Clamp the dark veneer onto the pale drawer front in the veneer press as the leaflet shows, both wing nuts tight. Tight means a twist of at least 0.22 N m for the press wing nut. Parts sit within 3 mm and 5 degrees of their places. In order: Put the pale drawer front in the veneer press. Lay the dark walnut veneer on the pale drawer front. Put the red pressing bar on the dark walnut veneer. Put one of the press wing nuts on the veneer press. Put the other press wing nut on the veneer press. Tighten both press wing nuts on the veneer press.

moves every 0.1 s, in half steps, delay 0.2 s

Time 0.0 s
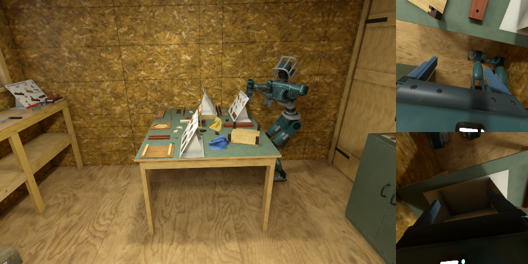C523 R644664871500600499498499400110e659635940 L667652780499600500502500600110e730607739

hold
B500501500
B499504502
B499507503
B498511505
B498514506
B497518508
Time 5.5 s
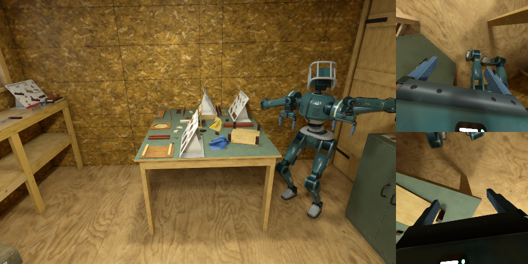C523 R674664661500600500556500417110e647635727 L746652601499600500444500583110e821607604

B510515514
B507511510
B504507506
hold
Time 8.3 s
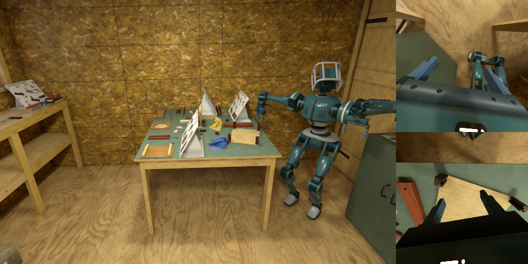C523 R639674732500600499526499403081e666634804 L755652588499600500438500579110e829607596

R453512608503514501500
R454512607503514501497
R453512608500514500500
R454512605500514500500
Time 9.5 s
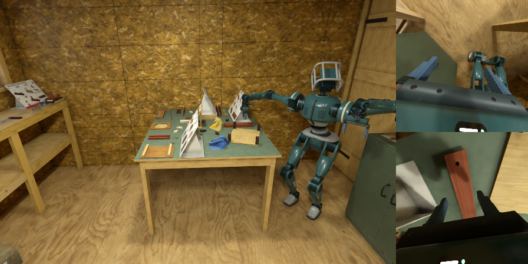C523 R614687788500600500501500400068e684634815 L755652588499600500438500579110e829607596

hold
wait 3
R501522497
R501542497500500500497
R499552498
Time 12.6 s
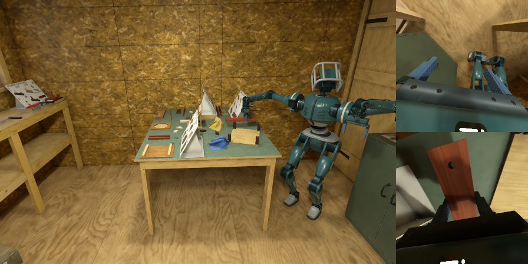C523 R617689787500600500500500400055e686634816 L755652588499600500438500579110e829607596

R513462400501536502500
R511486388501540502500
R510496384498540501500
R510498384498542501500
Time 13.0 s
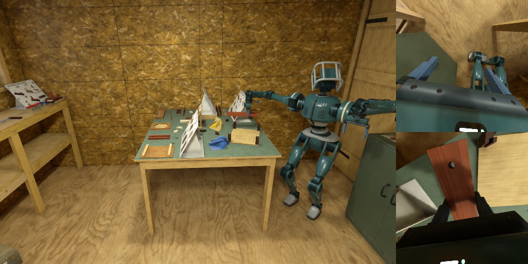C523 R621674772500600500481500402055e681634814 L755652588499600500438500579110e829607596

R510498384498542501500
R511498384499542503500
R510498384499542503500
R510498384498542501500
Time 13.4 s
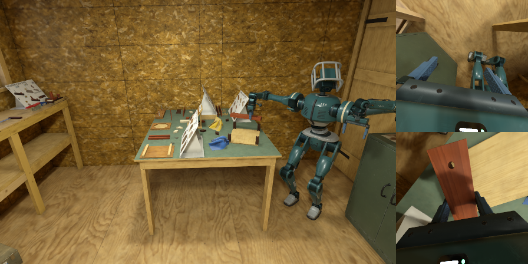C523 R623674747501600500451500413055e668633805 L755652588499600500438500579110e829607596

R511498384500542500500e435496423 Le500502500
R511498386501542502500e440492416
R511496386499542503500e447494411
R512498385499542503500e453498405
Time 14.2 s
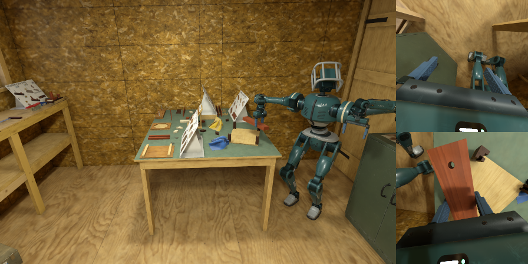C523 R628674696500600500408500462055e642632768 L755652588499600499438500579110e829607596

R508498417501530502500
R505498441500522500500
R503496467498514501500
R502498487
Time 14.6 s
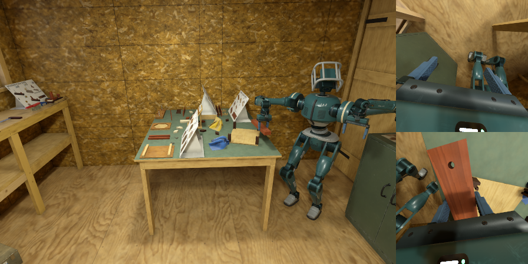C523 R631674674500600500401500489055e638631747 L755652588499600500438500579110e829607596

R501498497
hold
hold
R501498502503500501500
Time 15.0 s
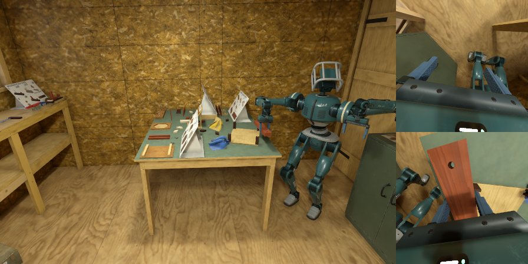C523 R631674669500600499400500495055e638631743 L755652588499600500438500579110e829607596

L501502497501498502500
L502504490502494504500
R500498500502500499500 L502506483505490506500
L502512478507486510500e512534496
L500516475508484511500e512544494
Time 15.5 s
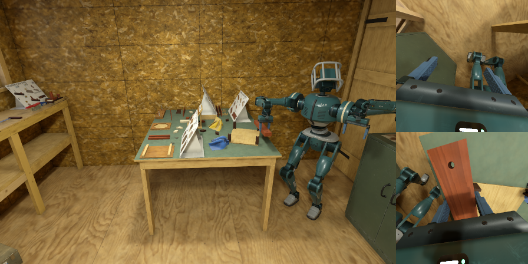C523 R631674669500600500400500495055e638631743 L755652587498600500436498577110e830609595

L497522472511482512500
L493528470513480511500
L487536471514482510500e493566483
L475540474515484512500e483576477
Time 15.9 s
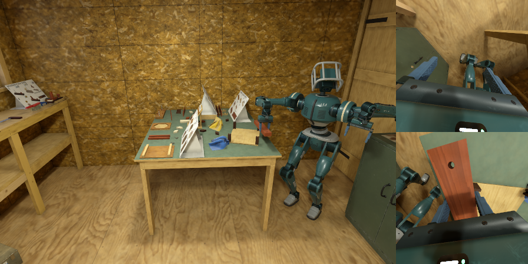C523 R631674669500600500400500495055e638631743 L755656581489599507428487568110e832619594

L464546478516484510500e473580474
R500496500 L451548485517488507500e458576472
L437548492516492505500e442568471
L425544499513496502500e431562471
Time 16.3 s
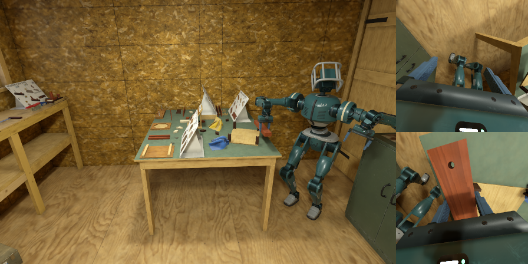C523 R631674669500600500400500495055e638631743 L750665575479596517421473556110e829635589

L415540506511500499500e419544470
L410534513506504495500e411530472
L406526520501506493500e404518476
L408516523495508491500e399506480
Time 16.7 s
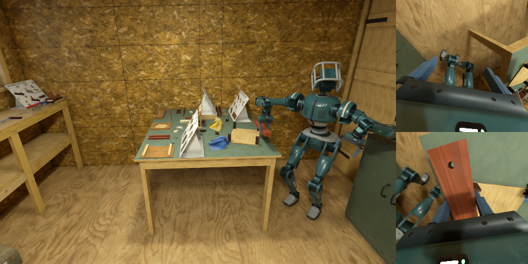C523 R631674669500600500400500495055e638631743 L736674575477594526420466550110e813649582

L411508524490508489500e400492485
L415502524486508490500e407478490
L425494521483508489500e412474496
L435490518481506490500e421468500
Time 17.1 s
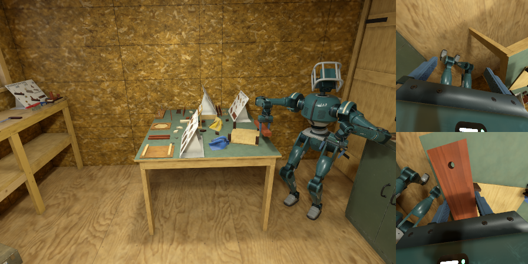C523 R631674669500600500400500495055e638631743 L713679580486596526421474555110e791650578

L444488514480506492500e432464504
L454484511480504492500e445466506
L463484508481504494500e450472508
L471488506485502497500e465476507
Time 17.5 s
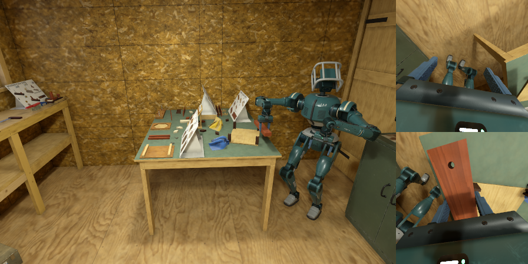C523 R631674669500600500400500495055e638631743 L697677584496599513422488562110e773643578

L481492503489500497500e476482506
L489494501e484488504
L496496500497502499500
hold
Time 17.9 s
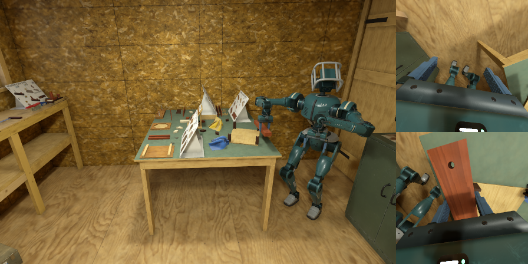C523 R631674669500600500400500495055e638631743 L691675585500600501423499564110e764638579

hold
hold
B502502502
B507506505
B512512509
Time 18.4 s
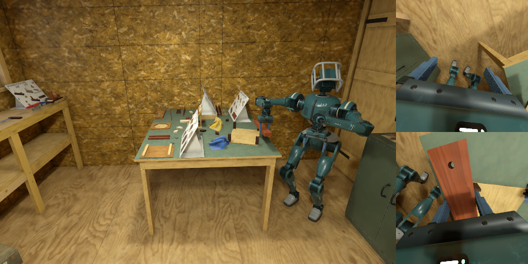C523 R631674669500600500400500495055e638631743 L690674585500600500424500564110e763637580

B517517514
B521522518
B525525520
B529529523
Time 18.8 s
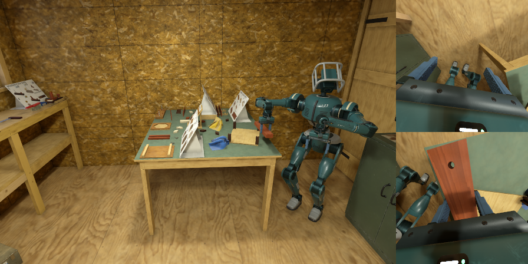C523 R631674659500600500400500492055e636631732 L693674577500600500422500562110e766637573

B532532525
B534534527
B535536528
B535536529
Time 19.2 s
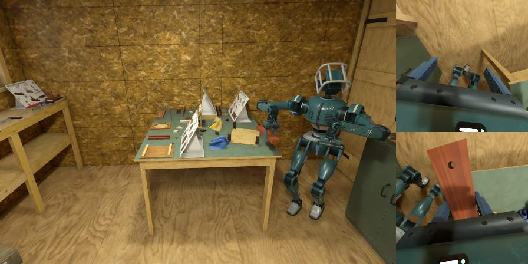C523 R633674632500600500401500485055e633631706 L700674554500600500418500557110e773637556

B535536529
B535536529
B534535528
B532532526
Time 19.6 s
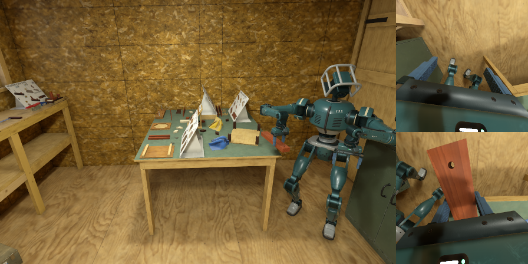C523 R638674598500600500403500476055e631631672 L712674527500600500413500549110e785637535

B529529523
B525526520
B522522517
B518517514
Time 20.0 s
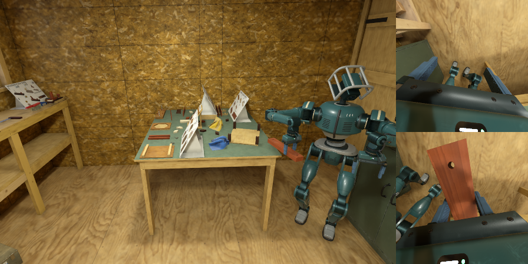C523 R646674568500600500405500469055e632631641 L725674503500600500409500542110e796637517

B513512511
B507507507
B503503502
B507503496
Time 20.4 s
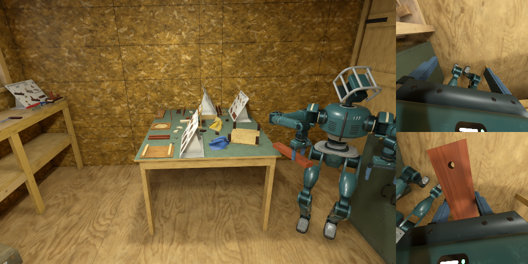C523 R650674553500600500406500465055e634631624 L732674491500600500407500538110e804637508

B517507489
B529512483
B540516477
B548519473
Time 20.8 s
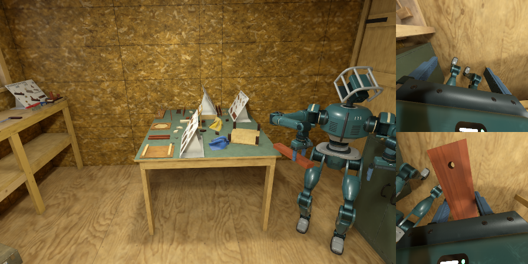C523 R649674549500600500406500465055e634631621 L731674487500600500408500539110e802637503

B554521469
B557522467
B558523467
B556522468
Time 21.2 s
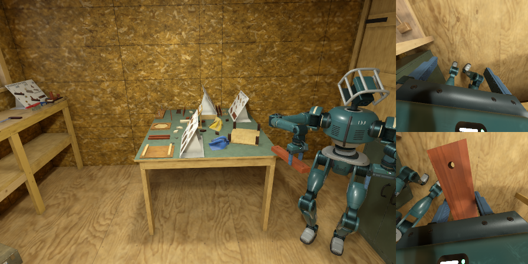C523 R638674537500600500404500473055e629631610 L714674468500600500411500546110e787637479

B553521469
B547519472
B539515477
B529511483
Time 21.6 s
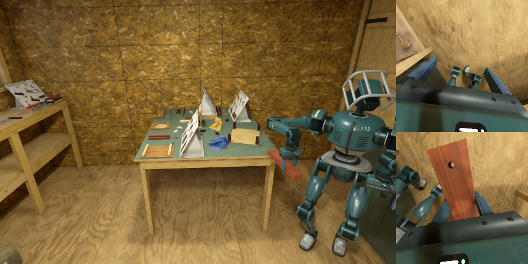C523 R623674523500600500401500483055e621631597 L692674447500600500416500555110e765637450

B518507489
B507503496
B503500499
B505500498
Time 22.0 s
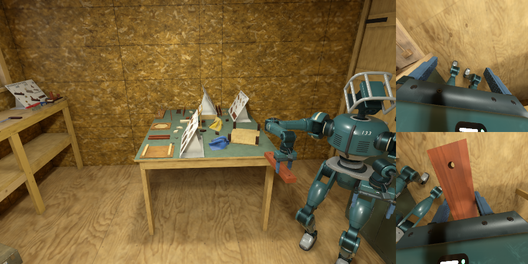C523 R614674517500600500401500489055e617631591 L679674437501600500420500559110e752637436

B510500495
B515500492
B520499490
B524499489
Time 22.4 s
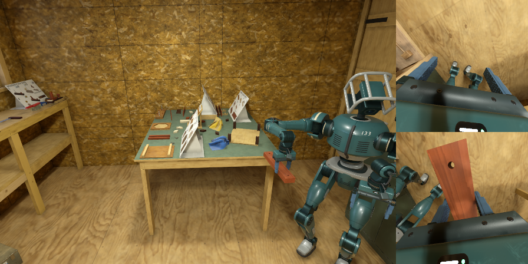C523 R613674516500600500401500490055e615631590 L676674436500600500420500560110e749637434

B528499487
B531499484
B535499482
B539499481
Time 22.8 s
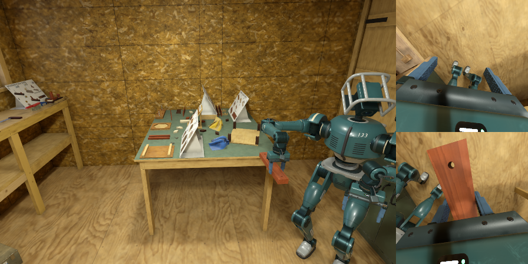C523 R603674514500600500400500493055e608631588 L664674432500600500422500563110e736637428

B543499479
B545498478
B549498476
B552497474
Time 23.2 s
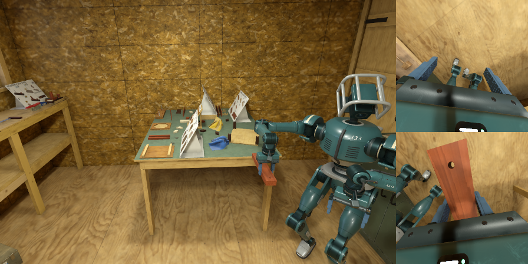C523 R587674512500600500400500499055e596631585 L643674426500600500426500567110e715637417

B555497472
B558497471
B561497470
B563497469
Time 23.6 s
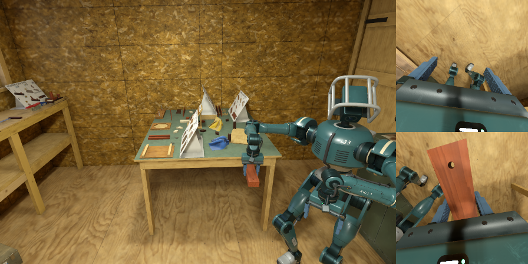C523 R565674510500600500400500507055e580631582 L614674420500600500432500573110e685637406

B565497468
B568497467
B568496466
B569496466
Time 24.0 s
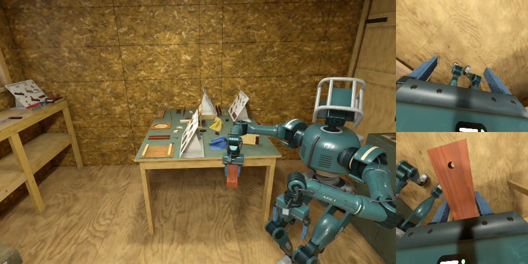C523 R539674510500600500401500517055e561631581 L578674416500600500439500579110e648637395

B571496465
B573496464
B573496464
B573496464
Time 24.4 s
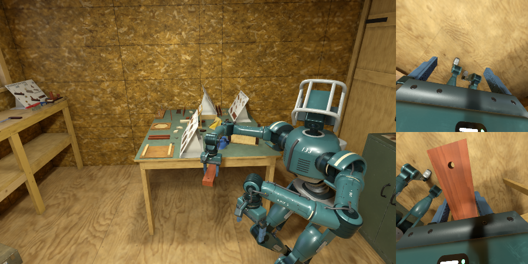C523 R509674513500600500404500527055e539631581 L539674415500600500448500585110e606637387

B574496463
B573496463
B572496464
B572496465
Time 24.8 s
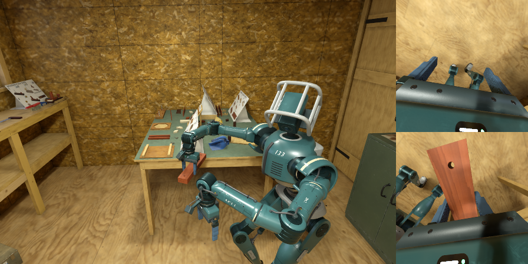C523 R479674520500600500407500538055e516631584 L497674419500600500458500591110e560637383

B572496465
B571496465
B569497466
B567497466
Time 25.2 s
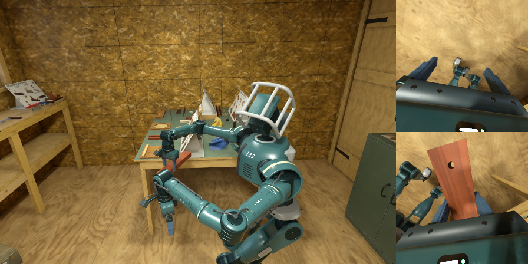C523 R450674530500600500412500548055e494631589 L456674428500600500468500595110e516637385

B566497467
B564496469
B562497470
B559497470
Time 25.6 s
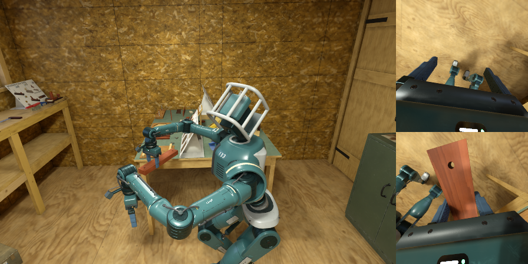C523 R424674542500600500418500557055e474631596 L420674440500600500479500598110e474637391

B556497472
B553497474
B550498475
B547498476
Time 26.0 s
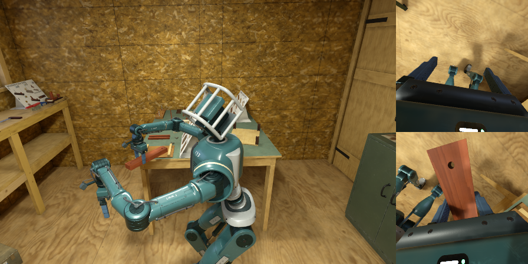C523 R402674555500600500423500564055e457631605 L388674454500600500488500599110e438637400

B544499479
B541499480
B537499482
B533498484
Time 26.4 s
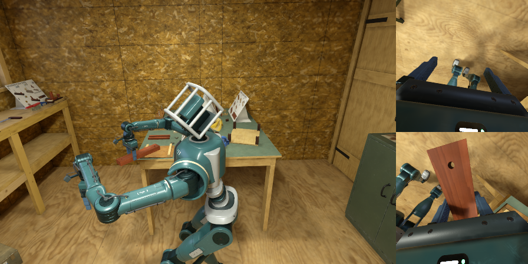C523 R386674567500600500428500570055e444631612 L365674467500600500495500600110e410637410

B529499486
B525499487
B520499489
B516499492
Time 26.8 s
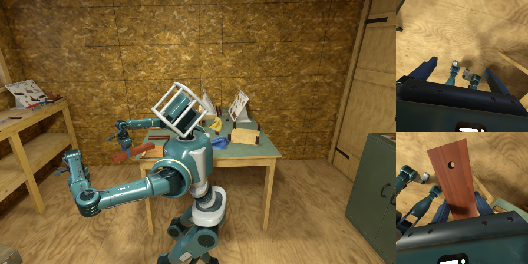C523 R374674576500600500432500573055e435631618 L348674477500600500500500600110e391637418

B512500494
B508500496
B504500498
hold
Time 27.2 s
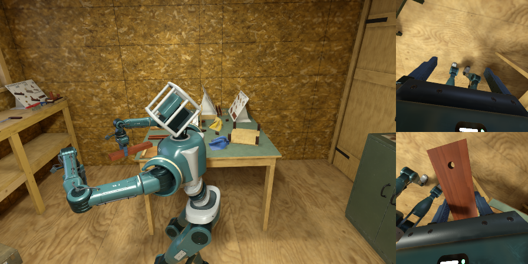C523 R369674581500600500434500575055e431631621 L340674483500600500503500600110e381637422

hold
hold
hold
hold
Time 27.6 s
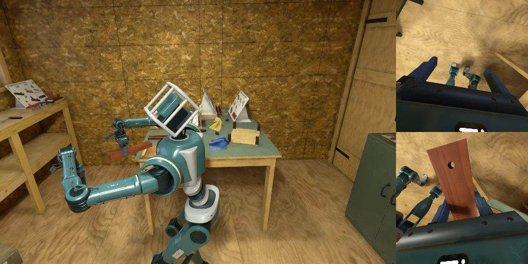C523 R369674582500600500434500575055e431631622 L339674483500600500503500600110e380637423

B502501499
B508502498
B515504495
B522505493
B528507491
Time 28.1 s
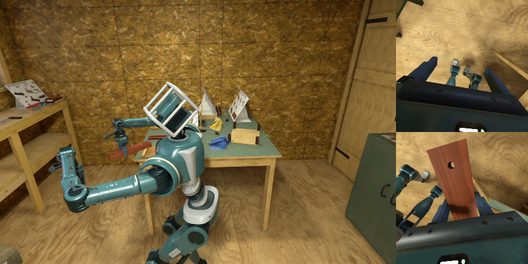C523 R367674582500600500435500576055e429631622 L337674484500600500504500600110e378637423

B535509489
B541510487
B546511485
B551512484
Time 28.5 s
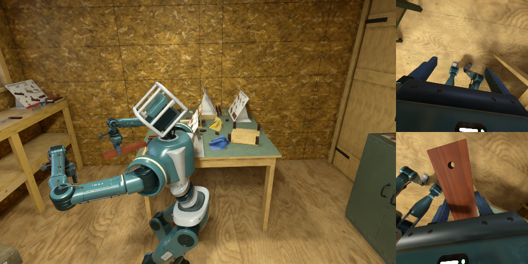C523 R355674585500600500437500578055e420631623 L323674488500600500507500600110e364637426

B555514483
B559515481
B562515480
B565515479
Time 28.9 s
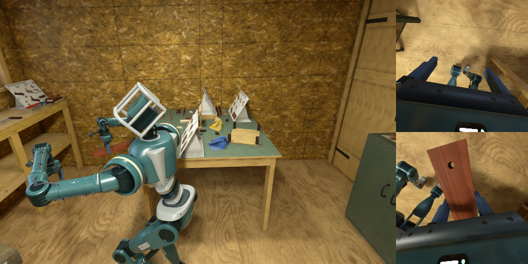C523 R335674592500600500441500581055e403631626 L298674497500600500512500599110e337637432

B566516479
B567516479
B568516478
B568516478
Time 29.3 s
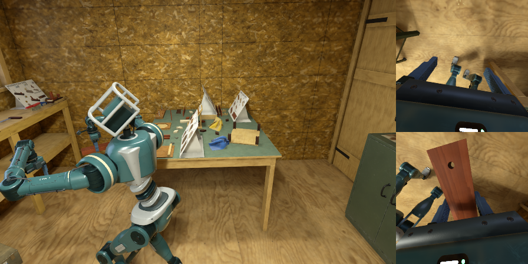C523 R311674602500600500447500585055e381631631 L267674509500600500518500598110e303637442

B567516479
B564516480
B562515480
B559514481
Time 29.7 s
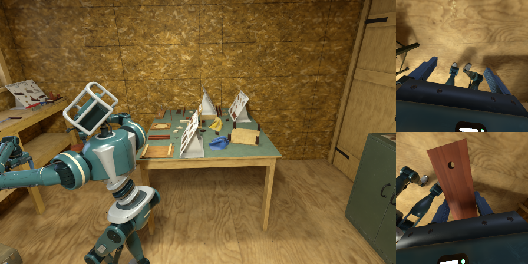C523 R287674613500600500452500588055e359631638 L237674524500600500525500597110e268637454

B555513482
B550512484
B545511486
B540510487
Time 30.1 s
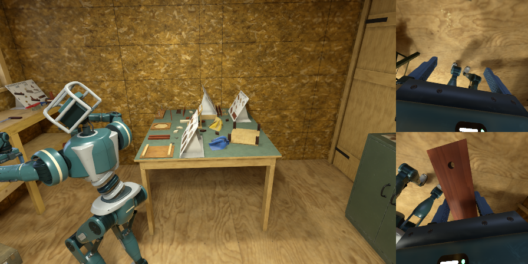C523 R267674625500600500458500591055e340631645 L212674538500600500531500595110e238637467

B534509489
B528507491
B521506493
B514504495
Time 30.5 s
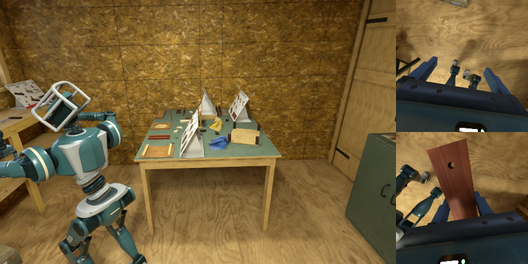C523 R254674632500600500461500592055e327631651 L196674548500600500534500594110e218637477

B507502498
B503500498
B505500495
B510501490
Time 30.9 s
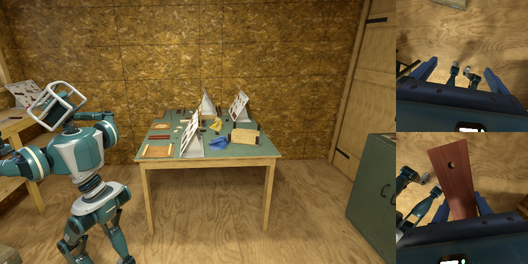C523 R251674635500600500462500593055e322631653 L191674551500600500535500594110e210637481

B516502485
B521503479
B527503474
B532503469
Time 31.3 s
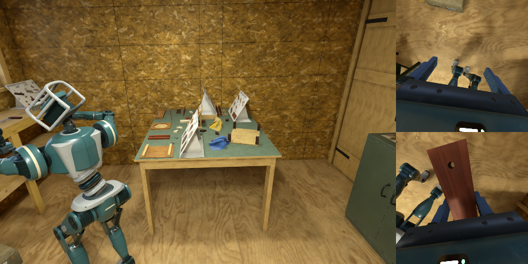C523 R250674640500600500466500594055e322631655 L188674559500600500539500592110e206637486

B536503464
B540503459
B545503455
B549503451
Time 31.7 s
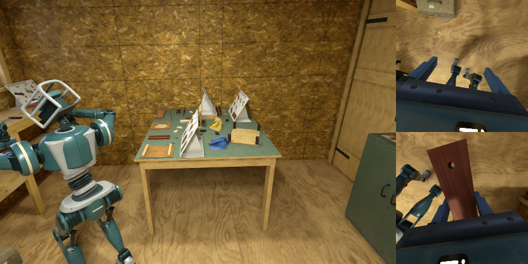C523 R249674655500600500475500597055e323631662 L179674580500600500548500588110e190637504

B552504447
B556504444
B559504441
B563503437
